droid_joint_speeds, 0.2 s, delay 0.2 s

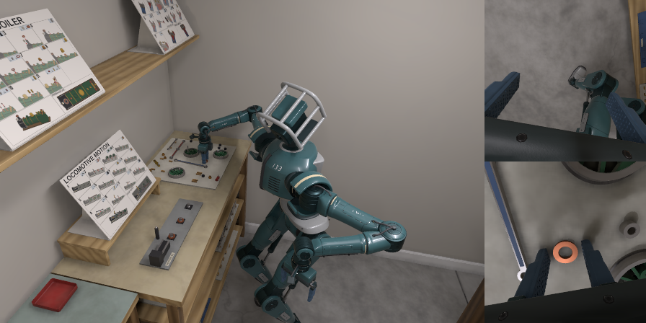R joints 84 109 -96 106 -91 79 -148, 262 -563 21, 0 0 -100, -57 -82 0, 41. L joints 90 122 -101 141 -98 84 -135, 189 420 33, 0 0 -100, 42 -91 0, 110. Torso joints 357. Base. Camera 695 1104 1107, -31 -78 -54, -93 36 2

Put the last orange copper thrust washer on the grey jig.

[0.00, 0.00, 0.00, 0.00, 0.00, 0.00, 0.00, 0.85, 0.00, 0.00, 0.00, 0.00, 0.00, 0.00, 0.00, 0.00, 0.000, 0.000, 0.000, 0.00]
